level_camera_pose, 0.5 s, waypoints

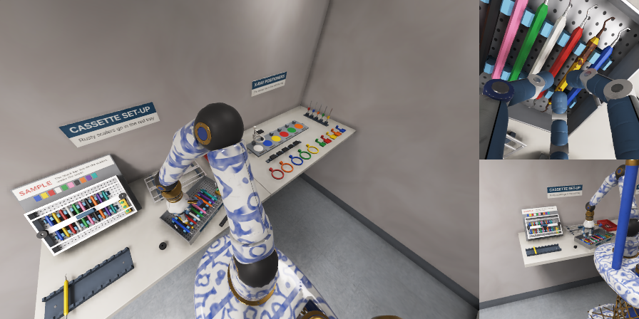R -245 677 330, -1 100 0, -55 0 -83, 17, tips 0 -15 147, 15 9 147, -14 8 147. Base. Camera 734, 0 71 71, 100 0 0
R439669332499600500445500417017t500500500i500500500m500500500 B500500500

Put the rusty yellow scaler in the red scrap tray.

R436669329499600500445500417002t500505498i493496496m508495497
